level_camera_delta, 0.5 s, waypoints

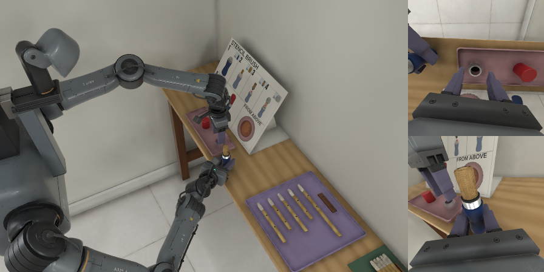R 28 1122 926, 52 26 82, 84 0 -54, 33. L -1 1101 1039, 0 100 0, -30 0 95, 51. Base. Camera 1160, -4 73 69, 100 6 0

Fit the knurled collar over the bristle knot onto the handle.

R500501500500500500467 L499538499500500500497 B500500500
